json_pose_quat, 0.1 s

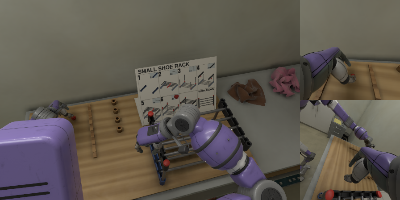R 352 -254 272, 0 0 -100, 34 94 0, 18, tips 15 23 125, 15 70 126, 7 43 74, -10 40 66. L 738 47 86, 18 -46 -87, -93 -38 1, 21, tips 15 -21 124, 15 -72 125, 7 -43 74, -10 -40 66. Base. Camera 18 -150 982, 60 -19 -77, -26 -97 3
{"right": {"position": [0.352, -0.254, 0.272], "rotation": [0.002, -0.174, -0.985, 0.001], "gripper": 0.018, "thumb": [0.015, 0.023, 0.125], "index": [0.015, 0.070, 0.126], "middle": [0.007, 0.043, 0.074], "ring": [-0.010, 0.040, 0.066]}, "left": {"position": [0.738, 0.047, 0.086], "rotation": [0.146, 0.803, -0.538, 0.210], "gripper": 0.021, "thumb": [0.015, -0.021, 0.124], "index": [0.015, -0.072, 0.125], "middle": [0.007, -0.043, 0.074], "ring": [-0.010, -0.040, 0.066]}, "base": [0.000, 0.000, 0.000]}

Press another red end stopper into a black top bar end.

{"right": {"position": [0.351, -0.254, 0.271], "rotation": [0.001, -0.174, -0.985, -0.001], "thumb": [0.015, 0.024, 0.125], "index": [0.016, 0.071, 0.126], "ring": [-0.010, 0.041, 0.066]}, "left": {"position": [0.742, 0.044, 0.069], "rotation": [0.152, 0.800, -0.533, 0.228], "index": [0.015, -0.071, 0.125], "ring": [-0.010, -0.041, 0.065]}}
